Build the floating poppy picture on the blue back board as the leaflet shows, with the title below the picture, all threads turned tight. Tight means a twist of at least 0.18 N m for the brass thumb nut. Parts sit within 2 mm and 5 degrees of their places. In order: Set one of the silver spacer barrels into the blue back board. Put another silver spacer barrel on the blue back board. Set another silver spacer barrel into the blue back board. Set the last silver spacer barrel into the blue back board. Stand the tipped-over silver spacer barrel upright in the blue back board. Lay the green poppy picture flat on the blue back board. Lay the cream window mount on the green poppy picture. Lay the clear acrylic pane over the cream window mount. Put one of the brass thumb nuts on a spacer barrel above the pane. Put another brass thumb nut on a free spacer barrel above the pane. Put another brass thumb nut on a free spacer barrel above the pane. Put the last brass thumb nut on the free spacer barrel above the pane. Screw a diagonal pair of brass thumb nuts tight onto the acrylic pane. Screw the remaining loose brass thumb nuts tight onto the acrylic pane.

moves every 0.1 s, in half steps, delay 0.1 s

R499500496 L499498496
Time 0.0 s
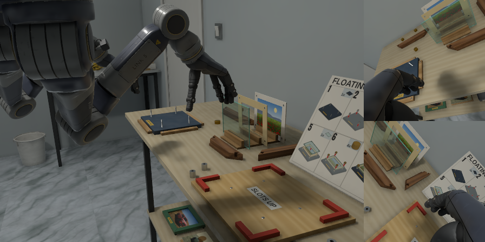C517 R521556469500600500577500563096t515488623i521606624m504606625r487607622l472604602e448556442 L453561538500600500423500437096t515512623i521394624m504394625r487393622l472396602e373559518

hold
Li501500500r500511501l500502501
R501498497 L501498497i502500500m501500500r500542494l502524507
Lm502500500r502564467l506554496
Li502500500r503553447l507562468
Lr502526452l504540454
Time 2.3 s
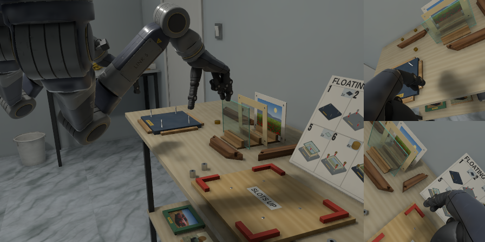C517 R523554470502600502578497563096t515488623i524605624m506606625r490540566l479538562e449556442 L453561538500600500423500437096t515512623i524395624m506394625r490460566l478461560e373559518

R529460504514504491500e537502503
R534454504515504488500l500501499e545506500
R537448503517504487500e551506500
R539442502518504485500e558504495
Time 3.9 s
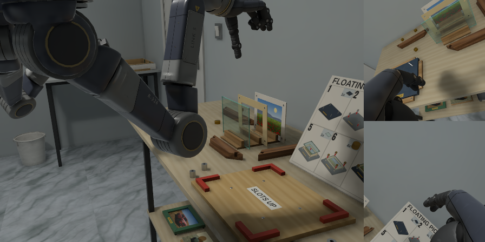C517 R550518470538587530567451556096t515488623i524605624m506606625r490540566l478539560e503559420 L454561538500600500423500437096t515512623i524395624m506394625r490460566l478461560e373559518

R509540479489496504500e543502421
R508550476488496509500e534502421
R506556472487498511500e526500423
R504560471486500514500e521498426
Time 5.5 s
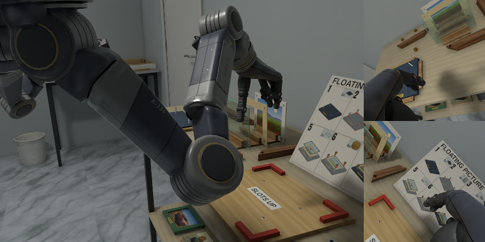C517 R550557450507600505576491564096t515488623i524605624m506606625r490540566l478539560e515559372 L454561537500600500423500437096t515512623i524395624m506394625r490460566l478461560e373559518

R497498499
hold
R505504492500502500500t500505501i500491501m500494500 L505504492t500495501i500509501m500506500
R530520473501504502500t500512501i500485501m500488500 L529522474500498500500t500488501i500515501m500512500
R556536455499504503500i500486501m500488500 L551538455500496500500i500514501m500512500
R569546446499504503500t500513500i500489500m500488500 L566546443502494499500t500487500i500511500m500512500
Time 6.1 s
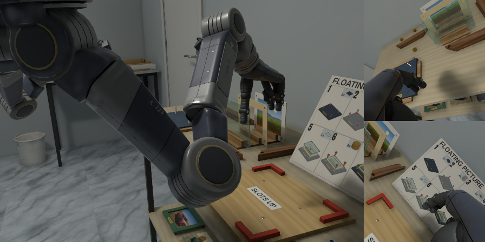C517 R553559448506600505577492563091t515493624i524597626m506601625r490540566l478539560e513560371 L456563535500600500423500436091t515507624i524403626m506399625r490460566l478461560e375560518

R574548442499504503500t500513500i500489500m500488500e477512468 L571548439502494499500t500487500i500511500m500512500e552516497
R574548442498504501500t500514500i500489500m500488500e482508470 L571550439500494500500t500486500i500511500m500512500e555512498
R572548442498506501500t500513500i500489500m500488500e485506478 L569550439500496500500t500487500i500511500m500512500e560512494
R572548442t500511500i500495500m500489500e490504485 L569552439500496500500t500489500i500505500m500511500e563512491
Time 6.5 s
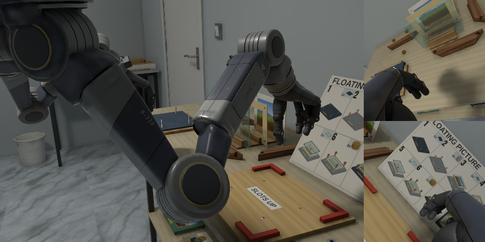C517 R569570435504600504579494561060t515509624i524582626m506585625r490540566l478539560e509563364 L472574522500600500426500433060t515491624i524418626m506415625r490460566l478461560e386564517

R572548442500504500500t500503500i500495500m500495500e497498486 L569552439500494500500t500497500i500505500m500505500e565510490
R572550442499506503500t500502500m500496500 L571550439501494497500t500498500m500504500e566508488
R572548442499506503500t500499500m500499500 L571550439501494497500t500501500m500501500e567504485
R572546442498506501500t500509499i500495499m500495499r500501498l500500498 L569552439500494500500t500491499i499505499m500505499r500500498l501500498
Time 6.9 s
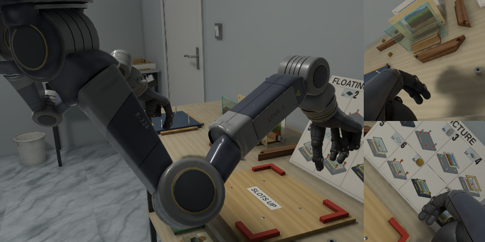C517 R585581422502600503582496557043t515517624i524575626m506576625r490540566l478539560e508563361 L487586509500600500429500430043t515483624i524425626m506424625r490460566l478461560e400566514

R572546442t499500500i500499500m500499500r500501500l501500500 L570550441500496500500t499500500i500501500m501500500r500501500l501500500
R571548445498504501500t500501500i500501500 L570550441499496498500t500499500i500499500m501500500r500501500
R571548445498506501500i500502500r500500501 L561548447499494498500r500500501l500500501e563494476
R571546445498506501500 L543546462i500499500e544494481
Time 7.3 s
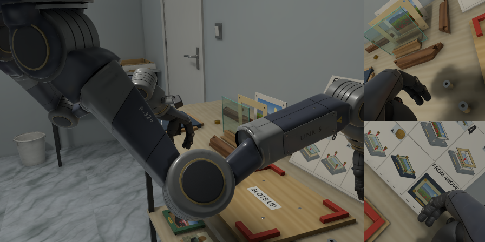C517 R602592409501600502584498555038t515520624i524573625m506574625r490541566l479539560e512559361 L503597495499600500432500427039t515480624i523427625m506426625r490460566l479461559e416567509

R564544450 L524538478499498498500
R545542466499504498500 L507520491
R523534481
R508518493497502499500
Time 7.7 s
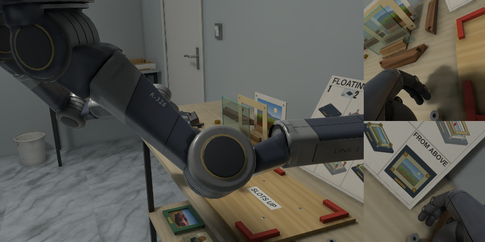C517 R615603399500600501586500552039t515520624i524574625m506574625r490541566l479539560e519552365 L510605489500600500433500426040t515480624i524426625m507426625r490460566l479461560e422566505

hold
R496498501500500500500
hold
hold
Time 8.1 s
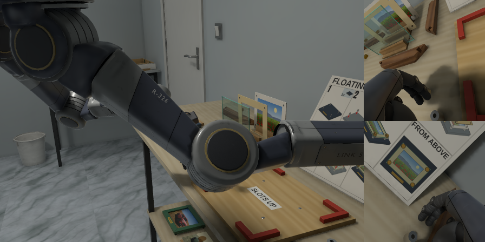C517 R617605398500600500586500551039t515520624i524574625m506574625r490541566l479539560e520551367 L510605489500600500433500426040t515480624i524426625m507426625r490460566l479461560e422566506

hold
hold
R494494500 L496498501
hold
L496498500
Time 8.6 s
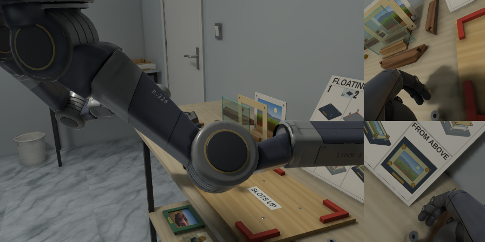C517 R616605398500600500586500551039t515520624i524574625m506574625r490541566l479539560e519551366 L510605490500600500433500426040t515480624i524426625m507426625r490460566l479461560e422566506

L496498500
hold
Lt500499500i500501500m500501500
L498508501t500495500i500505500m500505500
L496526501
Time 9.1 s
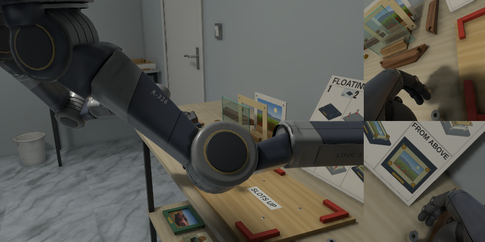C517 R616605398500600500586500551039t515520624i524574625m506574625r490541566l479539560e519552366 L510605490500600500433500426039t515480624i524426625m507426625r490460566l479461560e422566506

L496534501i500505500m500505500
L496528501t500496500i500505500m500505500
L497518499i500505500m500505500
L497512499t500496500i500505500m500505500
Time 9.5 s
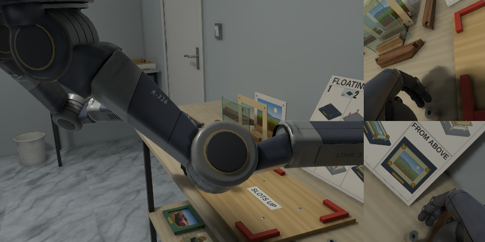C517 R616605398500600500586500551039t515520624i524574625m506574625r490541566l479539560e519552366 L510611490500600500433500426028t515475624i524432626m507432625r490460566l479461560e420568504

Lt500496500i500506500m500505500
L498500501t500496500i500506500m500505500
Lt500496500i500506500m500505500
Lt500496500i500506500m500505500
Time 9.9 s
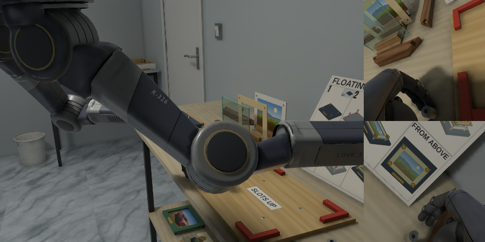C517 R616605398500600500586500551039t515520624i524574625m506574625r490541566l479539560e519551366 L510613490500600500433500426017t515471624i524439626m507438625r490460566l479461560e420568504

Lt500496500i500506500m500505500
Lt500501500i500501499m500505500
Lt500497499i499503499m499501499
Lt501488497i499506498m499503498r500500498l500500498
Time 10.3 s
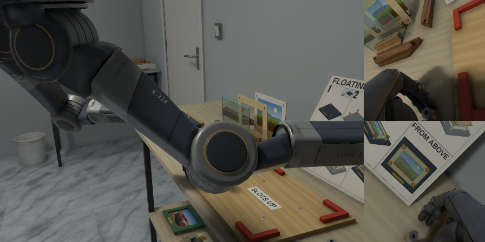C517 R616605398500600500586500551039t515520624i524574625m506574625r490541566l479539560e519551366 L510613490500600500433500426012t515470625i524443626m507443626r490460566l479461560e420568504

L497484503t502480494i498509497m499506497r500500497
L497460508500504500500t501483495m500506497l501500497e506488515
L493442526500508500500i498509497m500507497r500500497e498482529
L487438554500510500500t501485495m500508496r500500497l501499497e484482536
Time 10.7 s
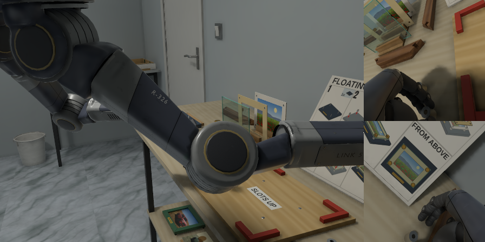C517 R616605398500600500586500551039t515520624i524574625m506574625r490541566l479539560e519552366 L510609490500600500432500426008t516467624i524444626m506443625r490460564l479461558e420567505

R496496501 L485438572500512500500t501484495i498510497e474480538
L485440579500512500500i498510496r500500497l500500498e474478538
L486446570500512500500t501483494r500500497l500500498e477478535
L487456556500510500500l500500498e483480528
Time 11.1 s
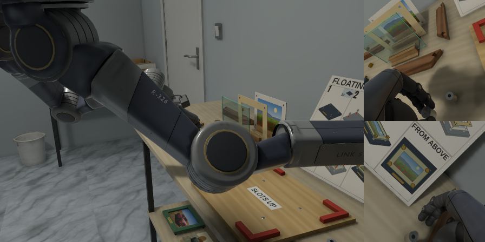C517 R616605398500600500586500551039t515520624i524574625m506574625r490541566l479539560e519551366 L507596505500600500426500433008t515467624i524444626m506443625r490460561l479460555e415563513

L492470535t501482494m499508496r500499497l500499498
L495488515i497510496m499509496l500499498
Lt501482494
Lr500499499
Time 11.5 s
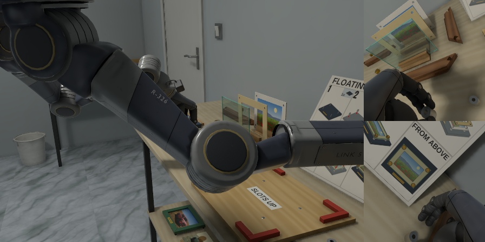C517 R616605398500600500586500551039t515520624i524574625m506574625r490541566l479539560e519551366 L506589513500600500423500436008t515467624i525445626m506443625r490459557l478459552e413560517

Lt501481493l500499499
Li497511496r500499499
Lt501480493r499499499
L497500499m500510496r499498499
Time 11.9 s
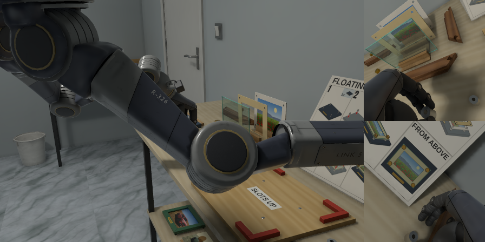C517 R616605398500600500586500551039t515520624i524574625m506574625r490541566l479539560e519551366 L506589513500600500423500436008t515467624i524444626m506443625r490459556l478458551e413560517

Li497512495m500510495
hold
hold
R498514501t500505500i500496500m500495500
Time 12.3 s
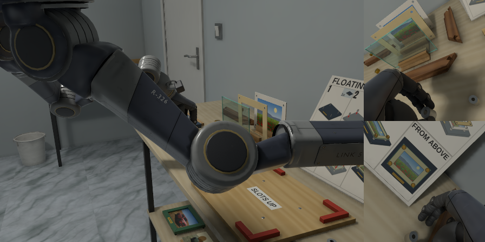C517 R616605398500600500586500551039t515520624i524574625m506574625r490541566l479539560e519552366 L506589513500600500423500436008t515467624i523444626m506443625r490457556l478458551e413561517

R498530501
R498532501i500496500m500495500
R497524499t500504500i500496500m500495500
R496514500t500503500i500496500m500495500
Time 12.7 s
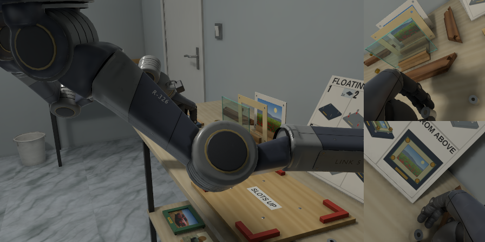C517 R617610398500600500586500551031t515524624i524570625m506569625r490541566l479539560e520552368 L506589513500600500423500436008t515467624i523444626m506443625r490457556l478458551e413561517

R496506501t500504500i500496500m500495500
Rt500504500i500496500m500495500
Rt500504500i500496500m500495500
Rt500504500i500496500m500495500
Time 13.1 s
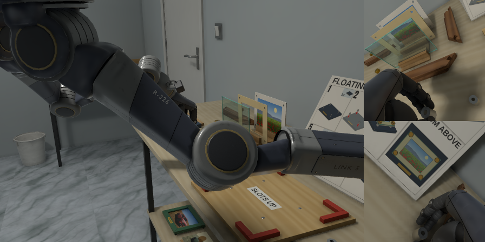C517 R617613398500600500586500551022t515528624i524565625m506564625r490541566l479539560e520552369 L506589513500600500423500436008t515467624i523444626m506443625r490457556l478458551e413561517

Rt500504500i500496500m500495500
Rt500504500i500496500m500495500
Rt500499500i500495500m500499500
Ri500495500
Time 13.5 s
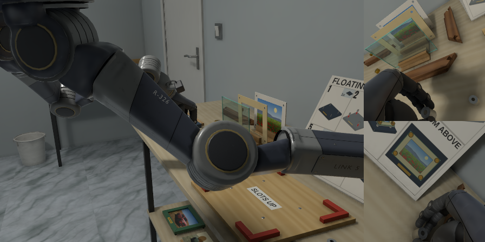C517 R617613398500600500586500551013t516531625i524561625m506559626r490541566l479539560e520552369 L506589513500600500423500436008t515467624i523444626m506443625r490457556l478458551e413561517

R494494500i500495500
R485472501500494500500t500502500i500499500m500498499
R472452504500488500500t501511498i499498499m500495498r500500499l500500499
R440452512500484500500t501515496i499497498m500493497r500500497l500500497e465528458
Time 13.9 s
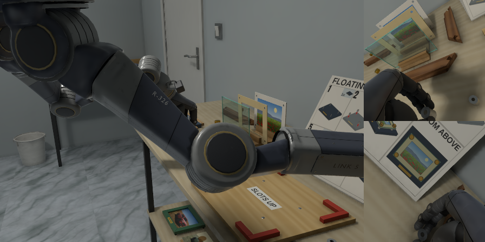C517 R616610398500600500585500553013t515529625i524556626m506558626r490541566l479539560e519553368 L506589513500600500423500436008t515467624i523444626m506443625r490457556l478458551e413561517

R407464521500480500500t501512496m500494497
R392470524500478500500t500512496i499494498m500493497r500500497
R390472525501476502500t500514495i499493497m500492496r500500497l501501497
R392472524501476502500t501516495i498492497m499491496
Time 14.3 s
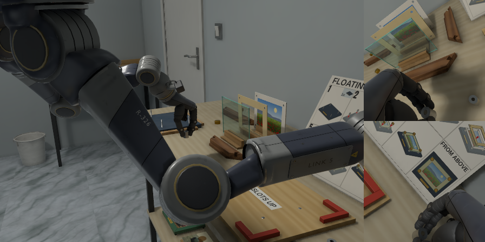C517 R599602402501600500577499564010t516533624i524557625m506558625r490540563l479539557e507562359 L506589513500600500423500436008t515467624i523444626m506443625r490457556l478458551e413561517

R392474524501476502500t501518494i498492497m499490495r500500497
R391474523501476502500t502520493i498492497m499489495r500500497l500500498e445528491
R392472524501476502500l500500498e448526494
R392472524501476502500i498491497r500501497l500500498e449526502
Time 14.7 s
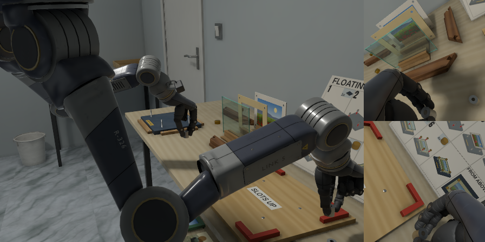C517 R575596407501600500564499577008t515533624i523556625m506557625r490540560l479540554e494571356 L506589513500600500423500436008t515467624i523444626m506443625r490457556l478458551e413561517

R392474524499476503500l500501498e452524508
R402476523499480503500e457520510
R419480518501482502500
R452488510t502519493r500501499l500501499
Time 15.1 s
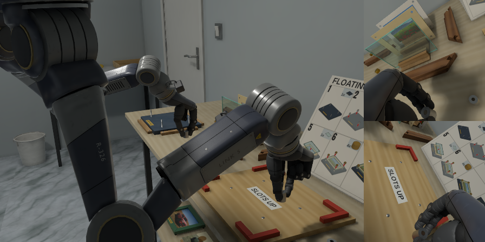C517 R553590413500600500551500586008t515534624i523557625m506557625r490541557l479541552e482576358 L506589513500600500423500436008t515467624i523444626m506443625r490457556l478458551e413560517

Lt500480493i498511496
hold
R498500501r499501499
hold
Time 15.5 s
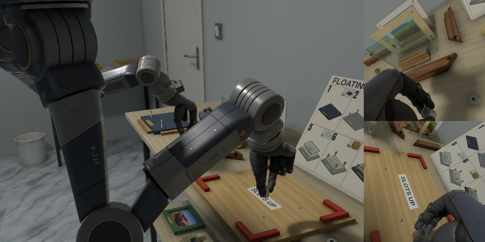C517 R547589414500600501547499588008t515534624i523557625m506557625r490542556l478542551e479578359 L506589513500600500423500436008t515467624i524444626m506443625r490457556l478458551e413560517

R497500499500498500500 B503504500
R497500499 B507511501
B512519502
B517526503
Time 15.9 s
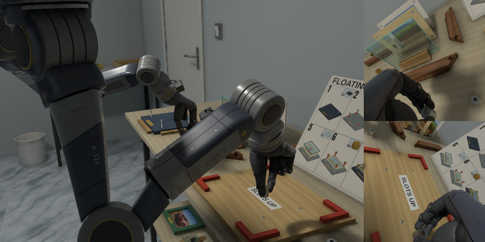C517 R547589416500600501546499589008t515534624i523557625m506557625r490543556l478542551e479577362 L506589514500600500423500436008t514467624i524444626m506443625r490457556l478458551e412560520

B522533503
B526539503
B529544504
B531549505
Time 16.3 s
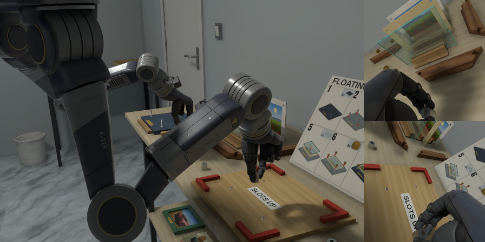C517 R545589435500600501545500589008t515534624i523557625m506557625r490543556l478542551e478577379 L503589533500600500424500435008t514467624i524444626m506443625r490457556l478458551e409560536

B533552505
B535555505
B537556505
R498498501 B538557505
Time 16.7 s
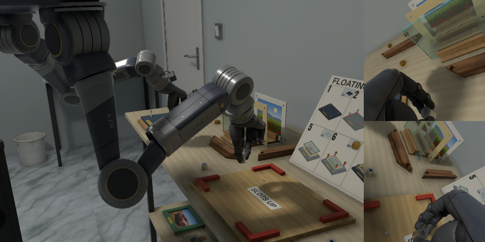C517 R541589463500600501544500590008t515534624i523557625m506557625r490543556l478542551e475577407 L498589561500600500425500434008t514467624i524444626m506443625r490457556l478458551e404560563

B537556505
B535555505
Lt501480493m499511494 B534553505
B532549505
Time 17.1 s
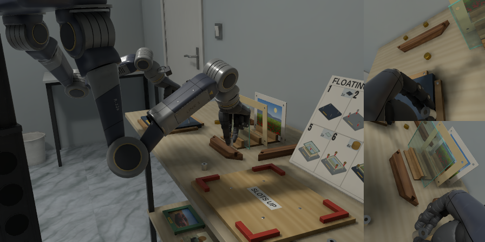C517 R537589496500600500542500591008t515534624i523557625m506557625r490543556l478542551e472577437 L493590592500600500426500433008t514467624i524444626m506443625r490457556l478458551e399560593

B529544505
B525538504
B521533503
B517526502
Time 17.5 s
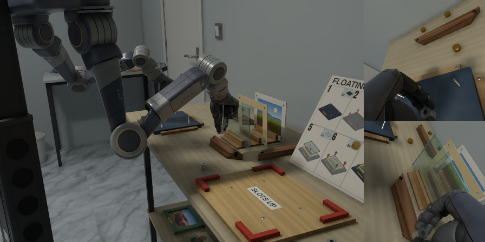C517 R533589521500600500541500591008t515534624i523557625m506557625r490543556l478542551e469577462 L487590618500600500427500432008t514467624i524444626m506443625r490457556l478458551e394561616

B513519502
B508511501
hold
Rt501518494i498490496
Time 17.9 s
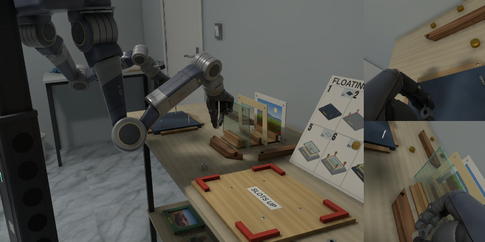C517 R531589533500600500541500591008t515534624i523557625m506557625r490543556l478542551e468577473 L485590629500600500427500431008t514467624i524444626m506444625r490457556l478458551e391561627

hold
hold
hold
R495498508 L496500506500502500500
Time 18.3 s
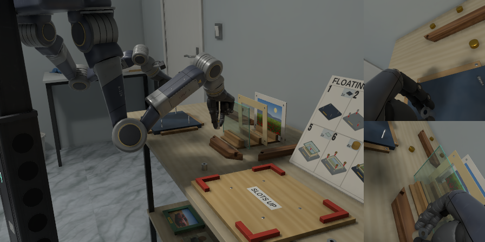C517 R532589531500600501541499591008t515533624i523556625m506557625r490543556l478542551e468577473 L485589627500600500427500431008t514467624i524444626m506444625r490457556l478458551e392561627

R486500537 L491498521500510500500
R477502569 L485498538500520500500
R469502591 L480500553499526498500
R466502601 L478500560499530498500
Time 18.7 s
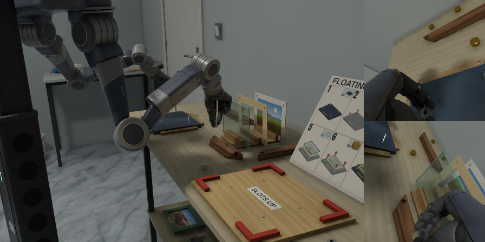C517 R530589540499600501540500591008t515533624i523556625m506557625r490543556l478542551e469578475 L484589632499600500422500437008t514467624i524444626m506444625r490457556l478458551e388560628

R467504603 L479498562500530500500
R467504603e546488530 L480498559500530500500e469480520
R466502601e550484534 L481498552499528498500e475480518
R468502600e550482545 L485498544499522498500
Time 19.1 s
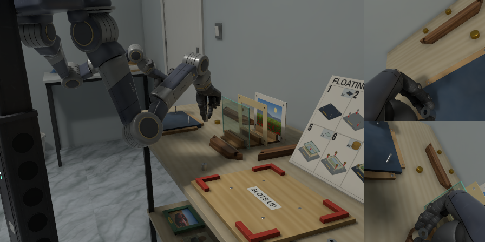C517 R523590563499600500541500591008t515533624i523556625m506557625r490543556l478542551e477576481 L480590646500600500410499456008t514467624i524444626m506444625r490457556l478458551e380558632

R468502602502502499500e549480554 L490498525500512500500
R468504602
R468504600
R468502600
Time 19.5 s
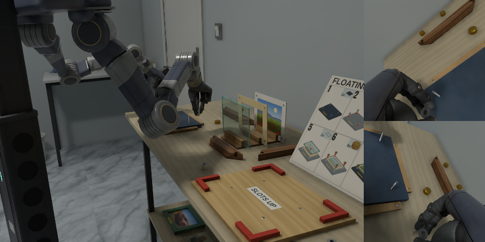C517 R516591586499600500541500591008t515533624i523556625m506557625r490543556l478542551e488572493 L478590652500600499406500466008t514467624i524444626m506444625r490457556l478458551e377555633

R468502600
R468504596
R477514573
R487520544e505484536
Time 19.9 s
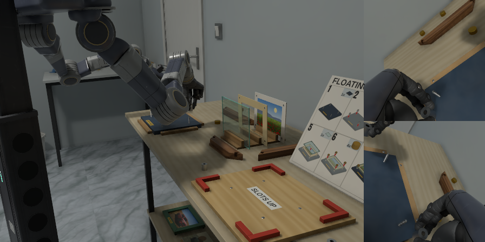C517 R509593608499600500541500591008t515533624i523556625m506557625r490543556l478542551e494566510 L478590652500600499406500466008t514467624i524444626m506444625r490457556l478458551e377555633

R494516517
R499508503500502500500
hold
hold
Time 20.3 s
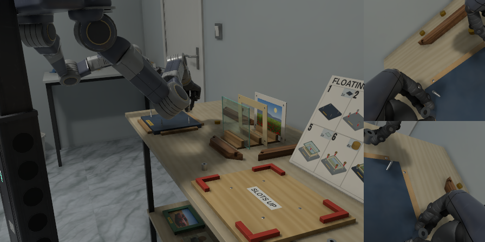C517 R507596615499600500542500591008t515533624i523556625m506557625r490543556l478542551e495564515 L478590652500600499406500466008t514467624i524444626m506444625r490457556l478458551e377555633

hold
hold
hold
R502500493 L500498496
hold
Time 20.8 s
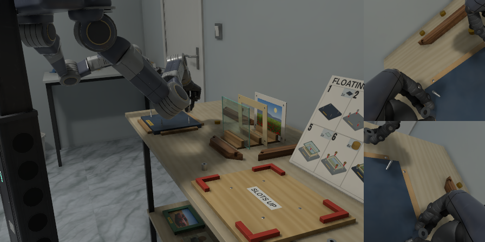C517 R508596615500600500542500591008t515533624i523556625m506557625r490543556l478542551e495564515 L478590652500600499406500466008t514467624i524444626m506444625r490457556l478458551e377555633

R500500496t503519493i499491496
Li498512495
hold
hold
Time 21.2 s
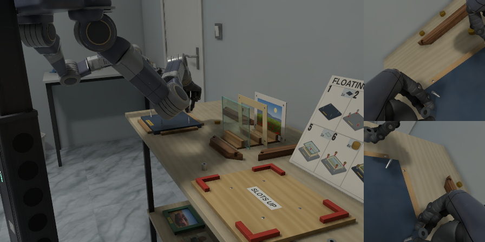C517 R508596614500600500542500591008t515534624i524556625m506557625r490543556l478542551e495564514 L478589652500600499406500466007t514467624i524445626m506444625r490457556l478458551e378555633

R499502498
R501506497
R501510497
R499510498502500499500
